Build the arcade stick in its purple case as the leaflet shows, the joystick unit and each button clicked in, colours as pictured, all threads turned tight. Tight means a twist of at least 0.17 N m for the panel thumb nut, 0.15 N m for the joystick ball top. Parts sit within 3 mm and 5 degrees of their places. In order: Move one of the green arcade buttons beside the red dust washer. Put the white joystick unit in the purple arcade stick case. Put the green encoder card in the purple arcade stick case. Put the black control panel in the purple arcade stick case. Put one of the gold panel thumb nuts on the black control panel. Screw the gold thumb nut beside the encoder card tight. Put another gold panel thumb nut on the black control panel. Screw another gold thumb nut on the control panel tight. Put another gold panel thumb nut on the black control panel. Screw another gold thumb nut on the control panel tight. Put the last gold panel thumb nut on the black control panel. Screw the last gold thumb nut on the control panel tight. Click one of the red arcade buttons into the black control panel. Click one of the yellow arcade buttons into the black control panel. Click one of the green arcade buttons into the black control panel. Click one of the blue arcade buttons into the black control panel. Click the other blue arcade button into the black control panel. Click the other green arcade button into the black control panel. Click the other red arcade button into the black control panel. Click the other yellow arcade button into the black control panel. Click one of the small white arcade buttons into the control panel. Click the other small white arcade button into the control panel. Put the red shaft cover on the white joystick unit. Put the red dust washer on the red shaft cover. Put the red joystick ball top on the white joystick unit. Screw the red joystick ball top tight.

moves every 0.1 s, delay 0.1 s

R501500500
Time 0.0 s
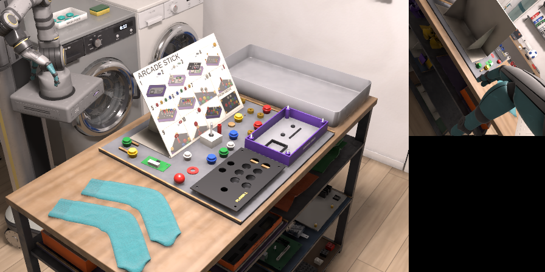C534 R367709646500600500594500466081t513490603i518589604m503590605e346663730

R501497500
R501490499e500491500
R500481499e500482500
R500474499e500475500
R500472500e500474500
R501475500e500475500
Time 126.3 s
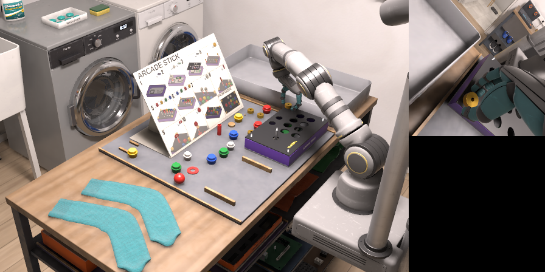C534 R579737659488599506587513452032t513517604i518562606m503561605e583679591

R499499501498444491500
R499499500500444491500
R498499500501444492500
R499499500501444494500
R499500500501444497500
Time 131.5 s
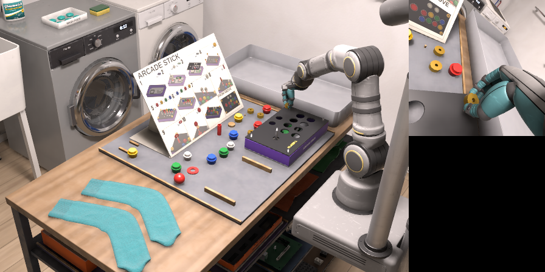C534 R578737659499600500486500599016t512524604i517552605m503553605e608653568

R502499500500538499500
R502499500500538499500
R502499500500538499500
R502499500500537498500
R502499499500533498500e479510508
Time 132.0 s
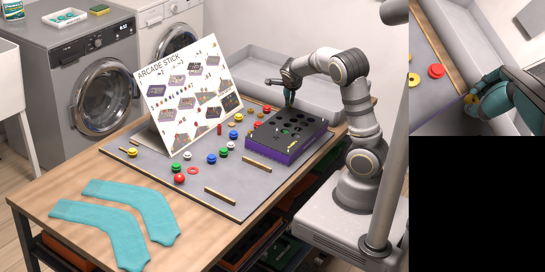C534 R578737659499600500546500589016t511523604i517552605m503553605e598656568

R502499499500521499500
R502499498500510499500
R502499498
hold
Rt506518494i499486495m501491496
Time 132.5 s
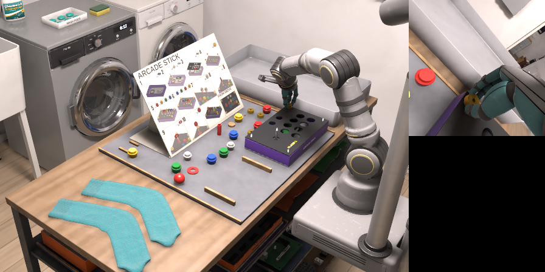C534 R578737659499600501557500582016t510524604i518551605m503554605e595658570

R502499498499504499500
R502499498499512499500
R502499498499520499500
R502499498499525499500
R502499498499526499500t507519494
R501499498499526500500
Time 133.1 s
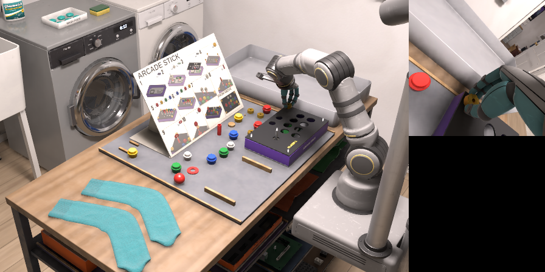C534 R579737659499600501577500564016t510523604i518551605m504554605e590661573

R501499497499526500500
R501499497499526500500
R501499497499527499500
R501499496499527499500
R501499496499524499500t509519494i499488496m500489496
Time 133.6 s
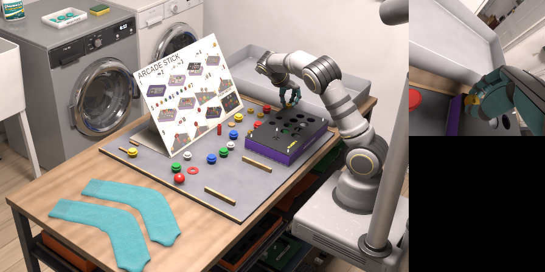C534 R579737660499600501594500534016t509524604i518550605m504554605e583668578

hold
Rt511519494
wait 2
Rt508512497i498493497m500494497
Rt501502500i500499500m500499500
Rt500499500i500501500m500501500
Rt500498500i500501500m500501500
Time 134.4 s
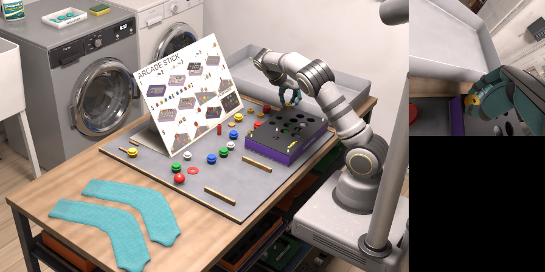C534 R579737660500600501598500519018t508523604i520551606m504555606e582670580

Rt500498500i499502500m500502500
R500500498499501500500t500498500i499501500m500503500
Rt501494500i499509499m500507500
Rt503495500i499510498m500505499
Rt503497500i498509498
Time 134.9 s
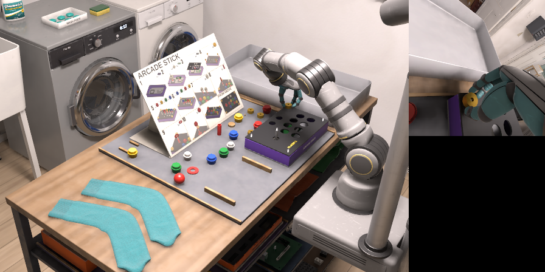C534 R579737659500600501598500518028t509518604i519557606m504560606e582671581

Rt503500500i499503500m500501500
hold
Ri500498501
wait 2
R500492500
R500486501500498500500t501498500i500502500m500502500
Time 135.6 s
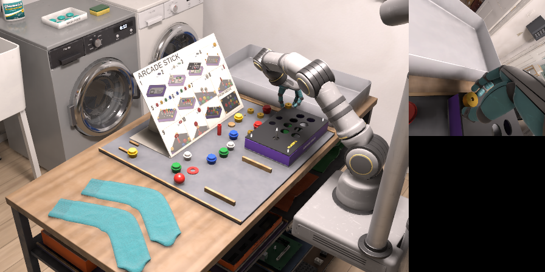C534 R579736659500600500598500517032t512517604i518562605m504562605e582670581

R498483504500487500500
R496486508500474500500
R493491512500462500500t500499500
R491495514500457500500
R490498514500455500500
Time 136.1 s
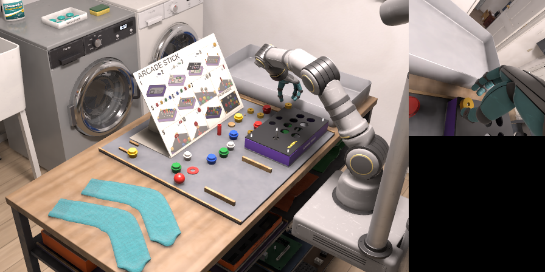C534 R577731662500600500584500554036t513515604i518564605m503564605e587665576

R488499513500454500500
R488499512500454500500
R486500510500454500500
R486501509500454500500
R484501508500454501500
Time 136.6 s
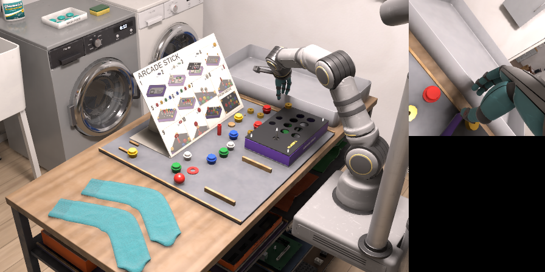C534 R572731667500600500536500593036t513515604i518564605m503564605e596659573

R484502507500454501500
R484503505500455501500
R484504502500455500500
R484504499500454500500
R484505497500454501500
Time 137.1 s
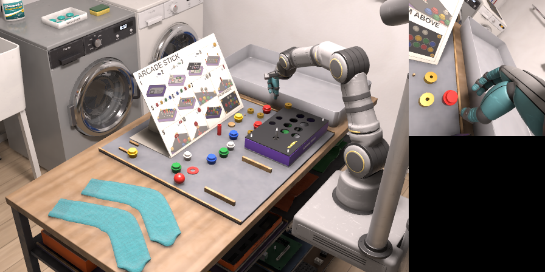C534 R565732669501600500467500595036t513515604i518564605m503564605e606658579

R485506495500454501500
R486507493499454501500
R486507491499453501500
R488508489499453501500
R489508489499453501500
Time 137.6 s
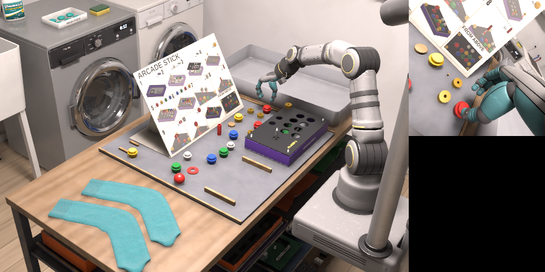C534 R558735666501600500414501551036t513515604i518564605m503564605e615663590

R490508488499454501500
R491508489499457500500
R495506492499470500500
R498503496500485500500
hold
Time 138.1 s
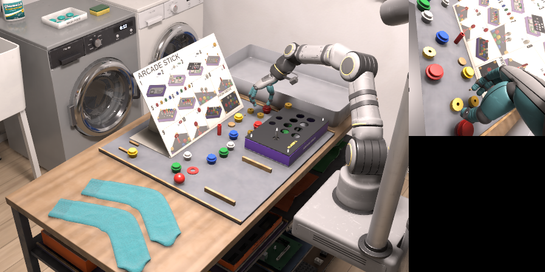C534 R555738662500600500400500492036t513515604i518564605m503564605e616672600

hold
hold
R500505500
R499510500
R499517500
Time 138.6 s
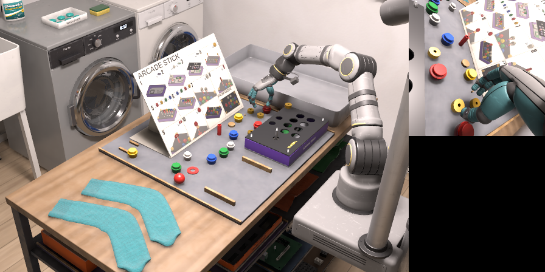C534 R555740661500600500400500491036t513515604i518564605m503564605e617673600

R499520501
R499520500
R499517500
R499514500
R500511500
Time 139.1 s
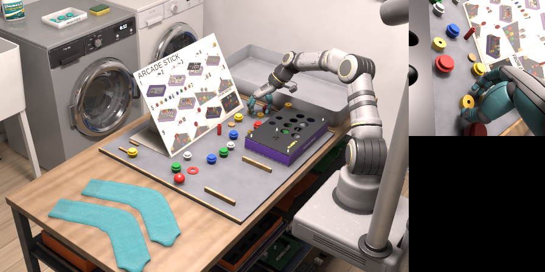C534 R554748661500600500400500491036t513515604i518564605m503564605e616675603

R500507500
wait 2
Rt500502500i500497500m500497500
Rt500505500i500495500m500495500
Ri500495500m500495500
Rt500504500i500494500m500494500
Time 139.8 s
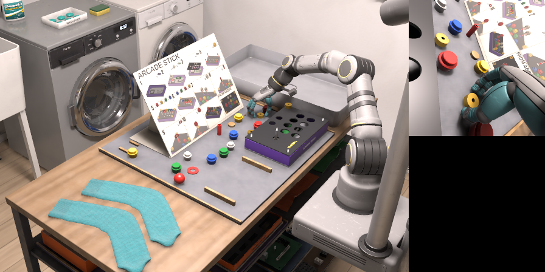C534 R554750661500600500400500491028t513519604i518560605m504560605e616676603

Rt500503500i500494500m500494500
Rt500503500i500494500m500494500
Rt500504500i500494500m500494500
Rt500501500i500498500m500494500
Ri500498500m500499500
